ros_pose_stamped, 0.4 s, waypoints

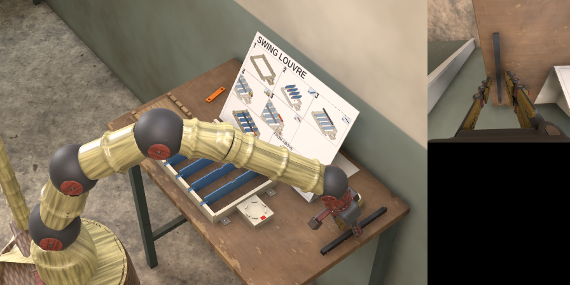R 721 -296 40, 36 6 -93, -14 99 1, 34. Base. Camera -43 -1093 1551, 29 61 -74, 88 -47 -4
pose: {position: {x: 0.7209, y: -0.2965, z: 0.0405}, orientation: {x: -0.066, y: 0.980, z: 0.016, w: 0.186}}
gripper: {position: 0.0339}
base: {forward: 0.0000, left: 0.0000, turn_left: 0.000}

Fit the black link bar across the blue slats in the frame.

pose: {position: {x: 0.7250, y: -0.2961, z: 0.0303}, orientation: {x: -0.066, y: 0.980, z: 0.016, w: 0.187}}
gripper: {position: 0.0070}
base: {forward: -0.0002, left: -0.0001, turn_left: 0.000}
